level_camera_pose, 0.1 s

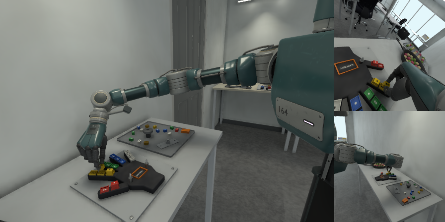R -239 338 467, 0 100 -7, -6 -7 -100, 3, tips 15 34 124, 16 59 125, 7 45 62, -10 43 55, -22 42 51. Base. Camera 407, -1 31 95, 100 3 0
R440584367500600493494493400003t500500500i500500500m500500500r500500500l500500500 B500500500

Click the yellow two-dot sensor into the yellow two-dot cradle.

R441585367500600493493493401001t501510497i501491497
